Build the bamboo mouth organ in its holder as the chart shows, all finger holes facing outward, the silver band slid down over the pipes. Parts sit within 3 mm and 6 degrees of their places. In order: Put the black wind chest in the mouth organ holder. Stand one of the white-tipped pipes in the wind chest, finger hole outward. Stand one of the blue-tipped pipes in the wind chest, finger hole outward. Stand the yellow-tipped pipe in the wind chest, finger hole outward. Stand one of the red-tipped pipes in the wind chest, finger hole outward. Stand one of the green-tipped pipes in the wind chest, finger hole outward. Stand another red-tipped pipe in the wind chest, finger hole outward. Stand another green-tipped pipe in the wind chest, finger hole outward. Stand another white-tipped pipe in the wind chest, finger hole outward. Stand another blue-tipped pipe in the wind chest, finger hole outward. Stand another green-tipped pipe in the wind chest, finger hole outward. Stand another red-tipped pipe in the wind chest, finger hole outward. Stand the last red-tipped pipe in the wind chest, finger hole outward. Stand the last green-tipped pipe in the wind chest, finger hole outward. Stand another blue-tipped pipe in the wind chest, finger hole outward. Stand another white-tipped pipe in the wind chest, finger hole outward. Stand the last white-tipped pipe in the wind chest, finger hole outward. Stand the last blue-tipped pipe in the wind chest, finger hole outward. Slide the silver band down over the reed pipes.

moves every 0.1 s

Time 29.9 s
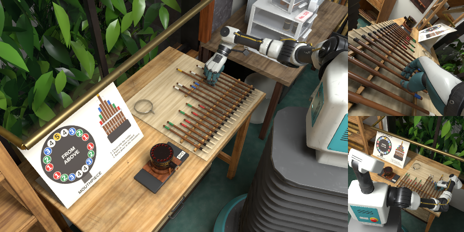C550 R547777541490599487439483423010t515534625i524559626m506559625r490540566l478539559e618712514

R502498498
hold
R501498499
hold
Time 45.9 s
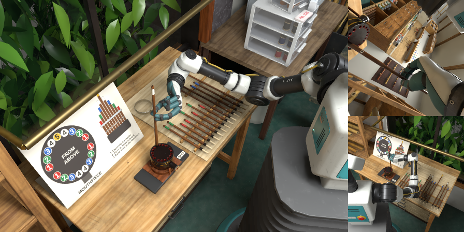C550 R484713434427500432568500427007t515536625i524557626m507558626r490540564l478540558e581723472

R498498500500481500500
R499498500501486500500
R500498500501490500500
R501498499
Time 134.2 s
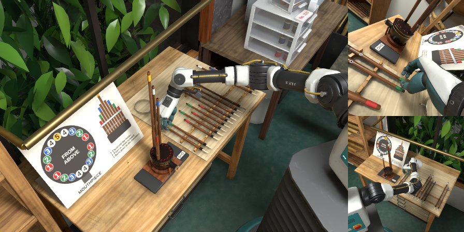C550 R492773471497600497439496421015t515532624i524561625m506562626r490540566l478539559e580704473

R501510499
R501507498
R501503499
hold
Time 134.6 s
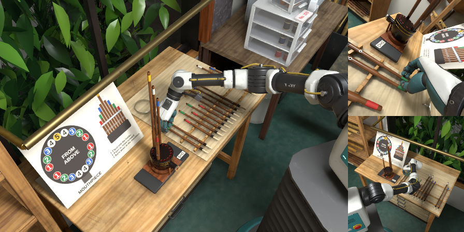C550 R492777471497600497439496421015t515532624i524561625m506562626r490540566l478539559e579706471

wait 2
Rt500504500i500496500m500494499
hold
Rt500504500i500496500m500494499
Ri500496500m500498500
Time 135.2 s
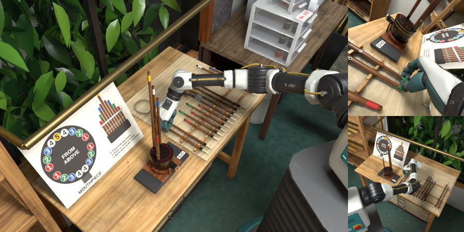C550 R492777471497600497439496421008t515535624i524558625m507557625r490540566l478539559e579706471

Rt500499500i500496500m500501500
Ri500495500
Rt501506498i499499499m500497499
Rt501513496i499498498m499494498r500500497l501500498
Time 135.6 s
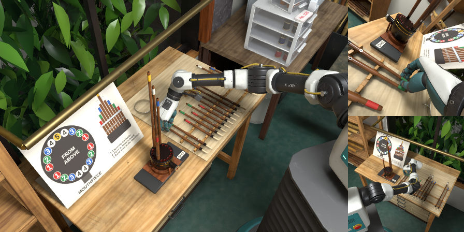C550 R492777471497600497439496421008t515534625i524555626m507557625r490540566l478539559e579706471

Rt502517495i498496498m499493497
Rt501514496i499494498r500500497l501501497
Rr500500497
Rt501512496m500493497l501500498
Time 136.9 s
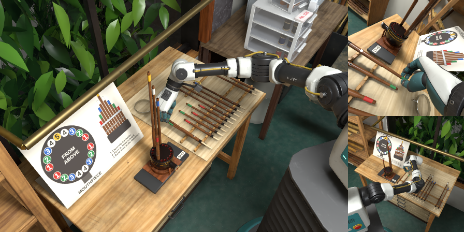C550 R491762474498600504437502423004t515537624i524556625m507556625r490542557l478541552e582698478

R489463515515508498500
R487464513517509498500
R488466511519511499500
R490468508519512500500
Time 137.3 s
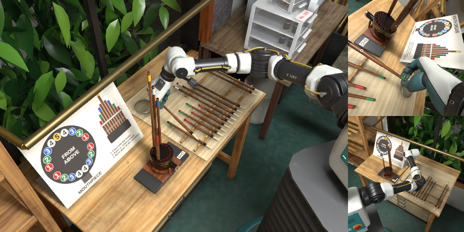C550 R486747481503596528426521436004t515537624i524556625m507556625r490542556l478542551e580694479

R494470506519512501500
R497471505518512501500
R500473504517511502500
R503475503516511503500
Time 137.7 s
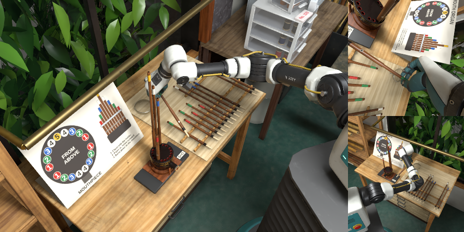C550 R484736484508586551416533456004t515537624i524556625m507556625r490542556l478542551e578697476

R504480502513509503500
R504486500509507502500
R503491499506504501500
R502495498
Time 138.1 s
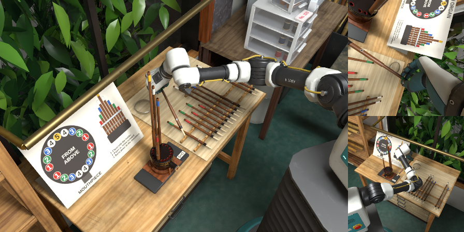C550 R486731484510580560412535468004t515537624i524556625m507556625r490542556l478542551e578700475

hold
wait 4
R501499500
hold
hold
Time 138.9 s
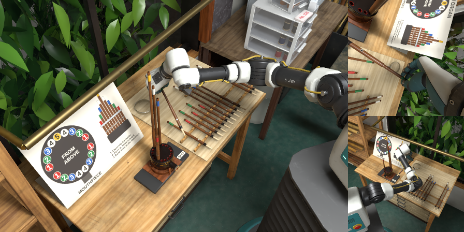C550 R486731485510579560412535468004t515537624i524556625m507556625r490542556l478542551e578700474

hold
B496501500
B484505501
B470509501
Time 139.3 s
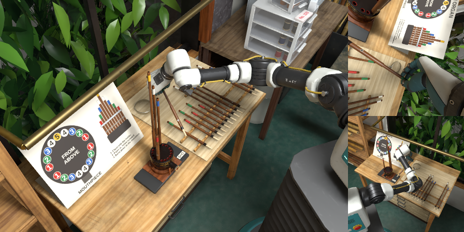C550 R488732484511579560412536468004t515537624i524556625m507556625r490542556l478542551e581700475

B463510501
B467509501
B480506500
hold
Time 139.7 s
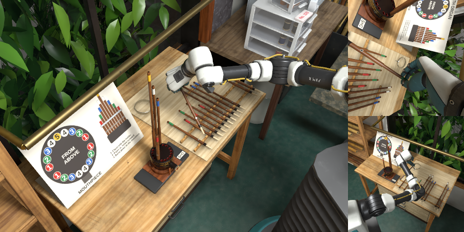C550 R505729485509580560412534468004t515537624i524556625m507556625r490542556l478542551e594700475

hold
hold
hold
hold
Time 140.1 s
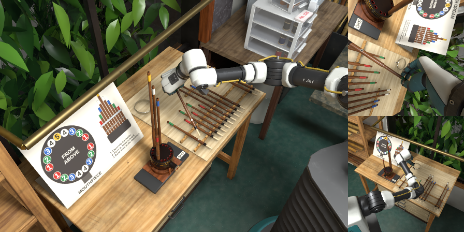C550 R501731485510579560412536468004t515537624i524556625m507556625r490542556l478542551e594700475

hold
hold
hold
hold
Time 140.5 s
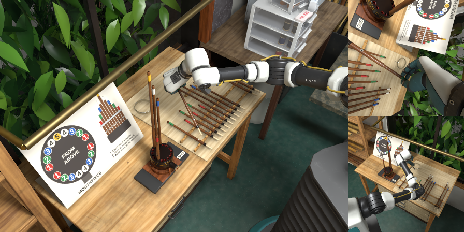C550 R502731485510579560412535468004t515537624i524556625m507556625r490542556l478542551e594700475

Rt501511496i498493497m499492496r500501499
R501497498
R502495493503502501500
R503492487506503502500
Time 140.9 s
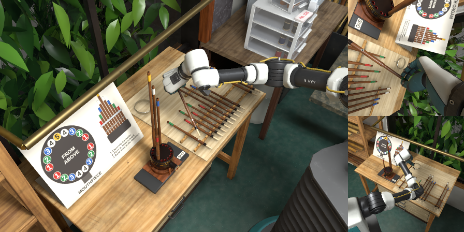C550 R502730483510578562411535470004t515536624i523555625m506555625r490543556l478542551e594701474

R504488480509505502500
R505484476511507503500
R508482472512508504500i499495498m500494497
R511480471512509504500
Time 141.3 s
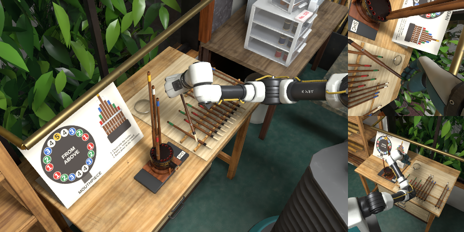C550 R504723474513568572407534484004t515536624i523556625m506555625r490543556l478542551e589713462

R513479471511509504500
R514478471511509504500
R515478471511509504500
R515477470510509504500
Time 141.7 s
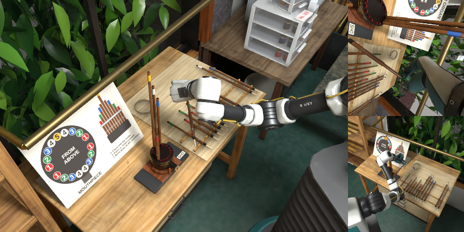C550 R510715462519558579404529501005t515536624i523556625m507555625r490543556l478542551e584723442

R513476468510509504500
R511475466510509503500
R507475464510509503500
R503475461510508503500
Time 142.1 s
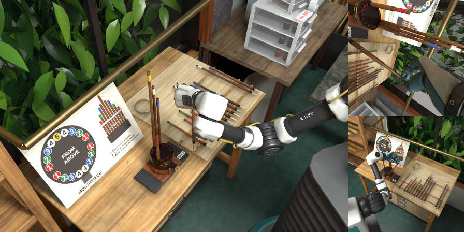C550 R514704448526549583404522517005t515536624i523556625m507555625r490543556l478542551e579726419

R496476456512507503500t500512496
R489477451514506502500
R481482446516503502500
R476487443518500503500
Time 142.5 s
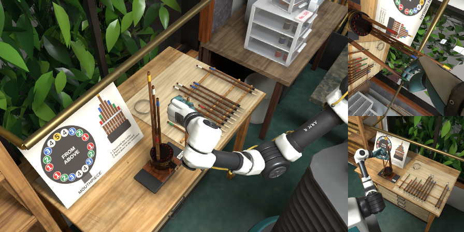C550 R508696427530532590405514527004t515536624i523556625m507555625r490543556l478542551e576722394

R472495444520497503500
R469500447521495503500
R469506457519493503500
R473510468515492503500
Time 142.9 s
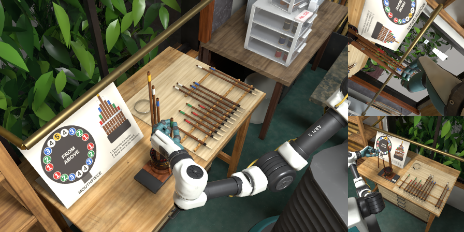C550 R495696406522507597402503522004t515536624i523556625m507555625r490543556l478542551e576716381

R481511485510494502500
R490510499505497501500
R496507505
R499504503500499500500
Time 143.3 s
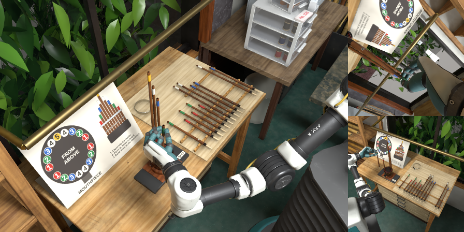C550 R490699405518500598402500518004t515536624i523556625m507555625r490543556l478542551e575715381

R500500501500499500500
hold
hold
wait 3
R503498500
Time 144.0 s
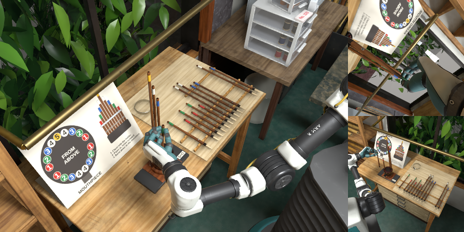C550 R490700405517500598402500517004t515536624i523556625m507555625r490543556l478542551e575716381

hold
hold
R501498500t499512496
R499501505501499499500
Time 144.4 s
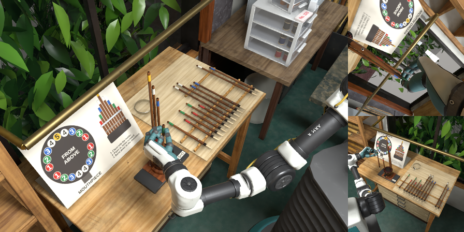C550 R490700406517500598402500517004t515536624i523556625m507555625r490543556l478542551e576716381

R498504511502498497500
R497505515502498496500
R497505515502499497500
R497505513
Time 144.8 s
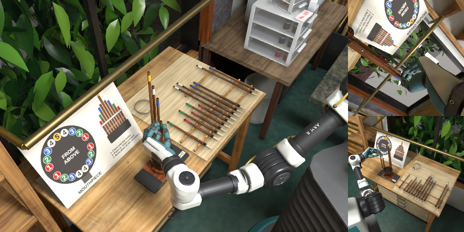C550 R488702412515496599401505515004t514536624i523556625m507555625r490543556l478542551e576718385

R498504509
R499501506
R500500503
hold
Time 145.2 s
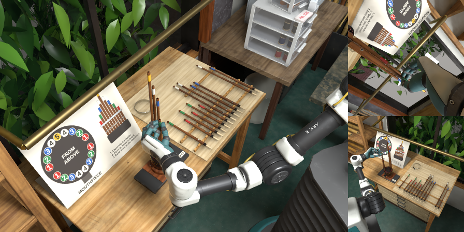C550 R487704415515496599401504515004t514536624i523556625m507555625r490543556l478542551e575719388

hold
hold
R501498500499499501500
R501499501499499502500
hold
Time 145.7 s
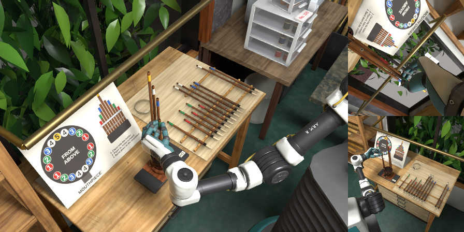C550 R487704415514498599401503515004t514536624i523556625m507555625r490543556l478542551e576719388

R502498500
hold
hold
R501499499501500500500
R501501500
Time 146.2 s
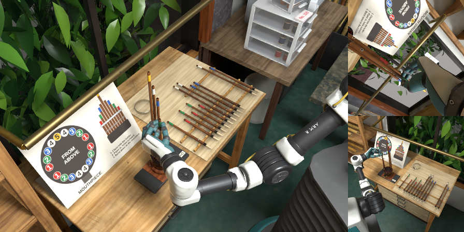C550 R487704415514497599401503514004t514536624i523556625m507555625r490543556l478542551e576719388

R501502500
R501502500
hold
R502499499
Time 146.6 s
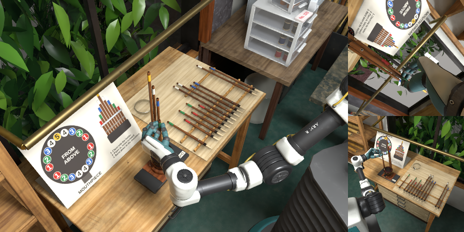C550 R487705415514497599401503515004t514536624i523556625m507555625r490543556l478542551e576720388

hold
Rt500512496i500496498m499493496
hold
R501501499
R501503499500501501500
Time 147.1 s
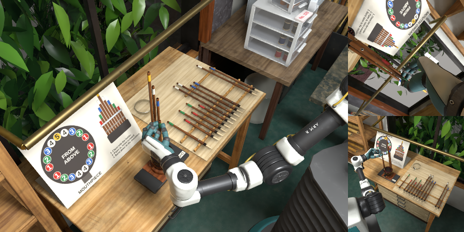C550 R487706415514497599401503514005t514536624i524556624m506555624r490543556l478542551e576720388

R502505499
R502505500
R502506500
R501507499
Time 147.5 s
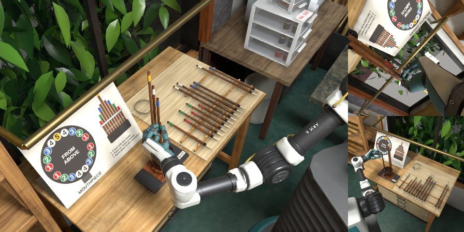C550 R487709415515497599401502515005t514536624i524556624m506555624r490543556l478542551e576720389

R501507499
R501506499
hold
hold
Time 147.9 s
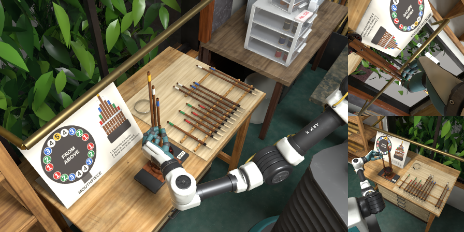C550 R487712415515497599401502515005t514536624i524556624m506555624r490543556l478542551e577720389

R502498500
hold
Rt500509498i499497500m499495498
R501498499t500503499i500499500m500498499
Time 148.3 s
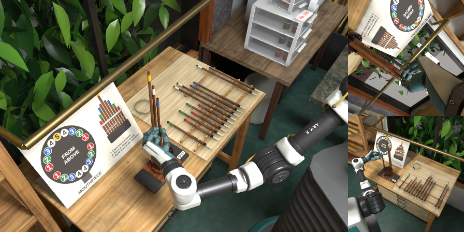C550 R487712415515497599401502515005t514536624i524556625m506555624r490543556l478542551e577721389

Rt500499500i500501500m500501500
Rt500497500i500503500m500503500
Ri500503500
hold
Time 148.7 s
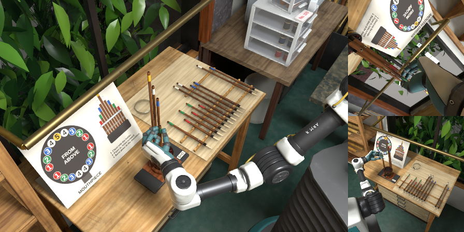C550 R487712415515497599401502515010t514533624i524558625m506558625r490543556l478542551e577720389

Rm500502500r500499502l500499501
Ri500501500m500502500r500498506l501498505
Rt501500500i500501500m500502500r500499505l500499503
Ri500501500r500499503l501498504
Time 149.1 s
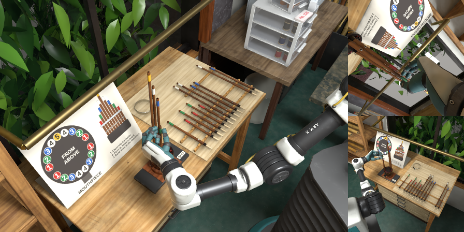C550 R487712415515497599401502515012t515533624i524560625m506560625r490541561l478540555e577720389

Rm500501501r500500502l501499504
R501498497
R500498487i500501500r500500502l500500503
R499496478r500500502
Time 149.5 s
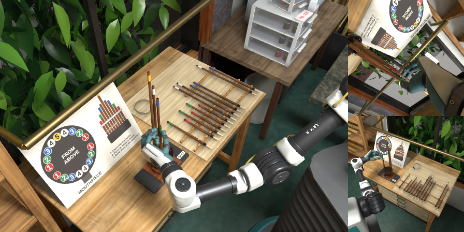C550 R487712412515497599401502515013t515533624i524561625m506561626r490541563l479539559e576720387

R503483480498503502500
R510467490495506504500r500500502
R521455505490508505500
R531453518488509505500
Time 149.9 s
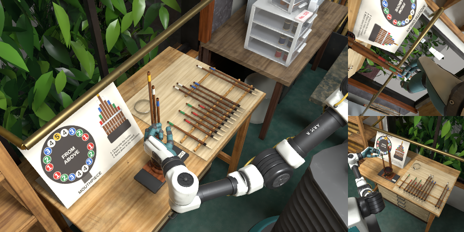C550 R493699410524508597403499524013t515533624i524561625m506561626r490541565l479539559e574716383

R538462532487509503500r500499501
R542475543487508501500
R541489551487507499500
R537500554487506498500
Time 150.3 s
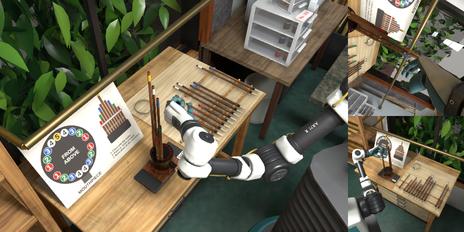C550 R509691429534526590406504534013t515533624i524561625m506561626r490540566l479539559e576720390

R530511555487503496500
R523520555488499494500
R514528550489496493500
R506532544489494492500
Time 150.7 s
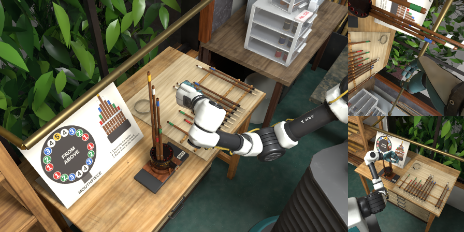C550 R517702451534539585406518530013t515533624i524561625m506561626r490540566l479539559e579726413

R498532536488492491500
R493531530487491491500
R489530524486491491500
R487528521486490491500
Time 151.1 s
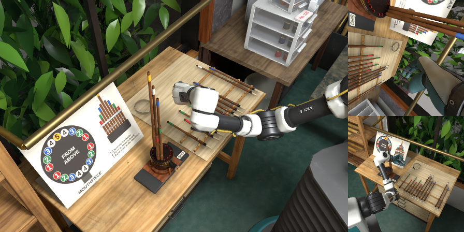C550 R513716463530550581407535513013t515533624i524561625m506561626r490540566l479539559e583726432

R488527519485489491500
R489526517485489492500
R490525515484489492500
R491525514484489492500
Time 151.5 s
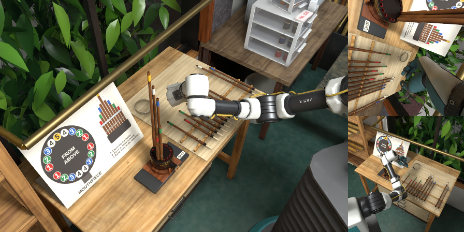C550 R508729471526563573413548489013t515533624i524561625m506561626r490540566l479539559e584720447

R494524514483488493500
R496523512483488494500
R499521511482488494500
R502522510482488494500
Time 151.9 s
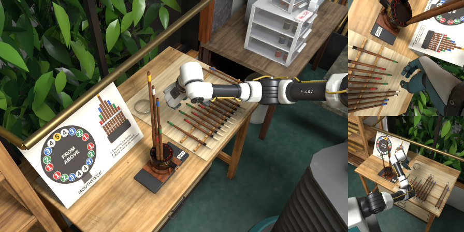C550 R506740476521577560422551462013t515533624i524561625m506561626r490540566l479539559e588712461

R505522510481489495500
R508522509481489495500
R511523507480489496500
R513525505480489497500
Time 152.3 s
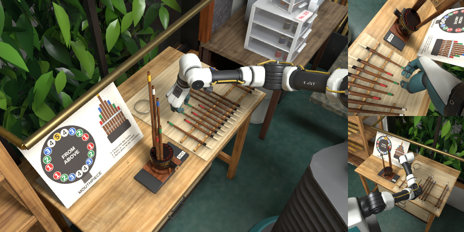C550 R509751478520590540434542438013t515533624i524561625m506561626r490540566l479539559e592703472

R514528502481491498500
R513531499483492499500
R509527499490495500500
R505520500496498500500
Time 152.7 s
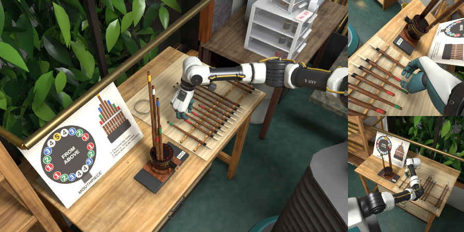C550 R513764479518595524441530425013t515533624i524561625m506561626r490540566l479539559e595702474

R503512499
R502506499
hold
hold
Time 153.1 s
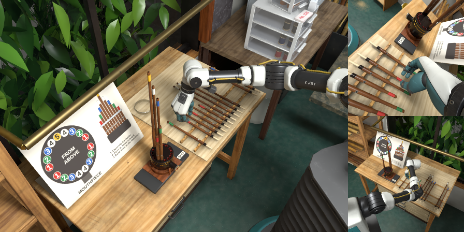C550 R514767478518596523441530424013t515533624i524561625m506561626r490540566l479539559e595704473

hold
R501505500
R501512501500501501500
R502516501
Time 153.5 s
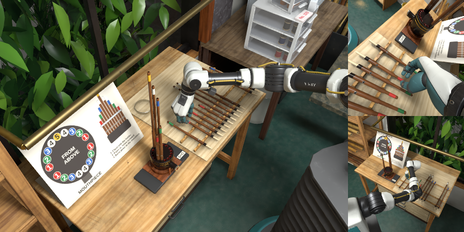C550 R514770479518596523441529425013t515533624i524561625m506561626r490540566l479539559e594705472

R502514501
R502513500
R502510500
R502506500
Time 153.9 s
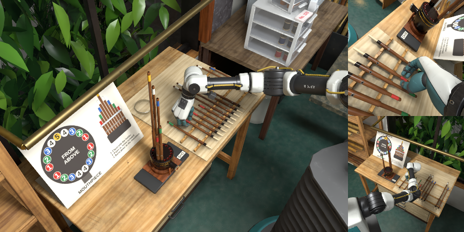C550 R514776479518596523441529425013t515533624i524561625m506561626r490540566l479539559e594708469

R502502500
hold
hold
R501498499
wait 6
Rt500505500i500496501m500495500
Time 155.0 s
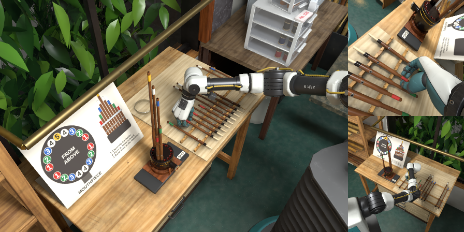C550 R514777480518596523441529425013t515533624i524561625m506561626r490540566l479539559e594709469

hold
Rt500505500i500495500m500494500
Rt500499500i499493500m500499500
Rt500501499i499496499m500498499
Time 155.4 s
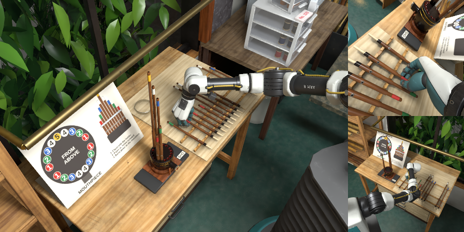C550 R514777480518596523441529425007t515535625i524557626m506557626r490540566l479539559e594709469

R501498499t500507498m500496498r500500499
R501498499t501513496i499496497m500494497r500500497l501500498
Rt501517495i499494497m500494497
Rt501515495r500500497l501500497
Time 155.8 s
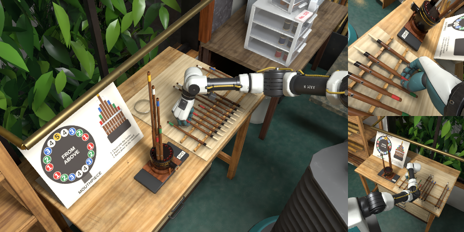C550 R514777480518596523441529425005t515536624i524556625m507556625r491540564l479539558e594709468

Rr500500497l501500497
Rm499493497
Rr500500497l500500498
Rr499500497l500500498
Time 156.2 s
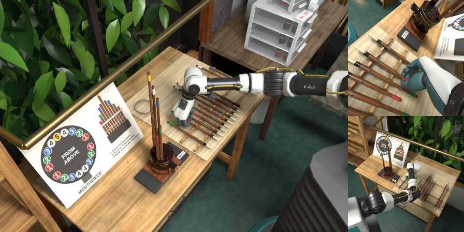C550 R514777480518596523441529425004t515537624i524556625m506556625r491540561l479539555e594709468

Rt501507498i499497499m500496499r500500499l500500499
Rt501500500i500499500m501500500r500500502l500500501
Rt500498500i500502500m500502500r500500502
Rt500496500i500504500m500504500
